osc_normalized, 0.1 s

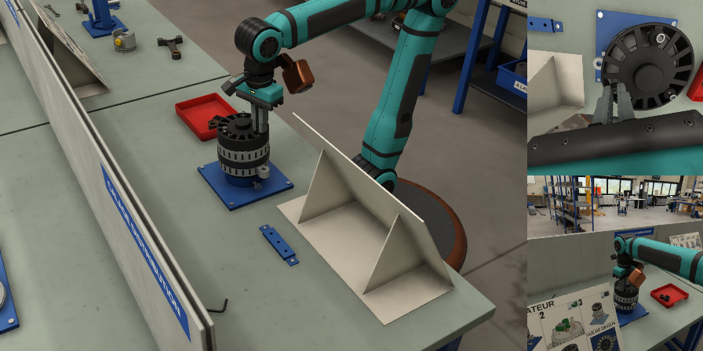R 454 116 185, -1 0 -100, 53 -85 0, 9. Base. Camera 765 1187 894, -23 -76 -61, -96 29 -1

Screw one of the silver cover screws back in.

[0.000, 0.000, 0.000, 0.000, 0.000, 0.000, 0.99, 0.000, 0.000, 0.000]
